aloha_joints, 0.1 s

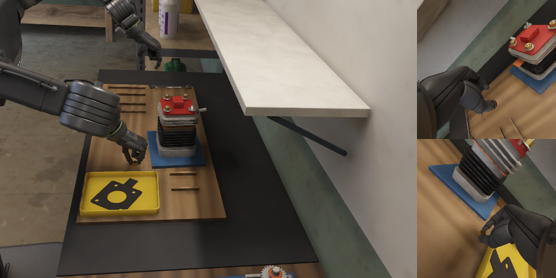R joints 90 37 -126 126 27 -69 110, 433 -108 45, -1 0 -100, 100 4 -1, 2, tips 13 29 104, 14 51 106, 6 38 53, -8 35 47, -18 35 43. L joints 121 54 -124 123 65 -55 69, 504 183 223, 0 0 -100, -99 15 0, 16, tips 13 -19 104, 13 -60 105, 6 -37 62, -8 -34 55, -18 -33 50. Torso joints 780. Base. Camera 370 -1063 751, 24 81 -54, 97 -22 10
[2.111, 0.945, -2.172, 2.146, 1.127, -0.960, 1.211, 0.20, 0.013, -0.019, 0.104, 0.013, -0.060, 0.105, 0.006, -0.037, 0.062, -0.008, -0.034, 0.055, -0.018, -0.033, 0.050, 1.571, 0.648, -2.200, 2.196, 0.472, -1.198, 1.913, 0.03, 0.013, 0.029, 0.104, 0.014, 0.051, 0.106, 0.006, 0.038, 0.053, -0.008, 0.035, 0.047, -0.018, 0.035, 0.043, 0.780, 0.000, 0.000, 0.000]

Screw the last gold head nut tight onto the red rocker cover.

[2.106, 0.945, -2.174, 2.147, 1.120, -0.958, 1.216, 0.20, 0.013, -0.019, 0.104, 0.013, -0.060, 0.105, 0.006, -0.037, 0.062, -0.008, -0.034, 0.055, -0.018, -0.033, 0.050, 1.598, 0.654, -2.194, 2.213, 0.501, -1.202, 1.903, 0.00, 0.014, 0.042, 0.100, 0.015, 0.038, 0.101, 0.005, 0.038, 0.053, -0.008, 0.035, 0.047, -0.018, 0.034, 0.044, 0.782, 0.000, 0.000, 0.000]
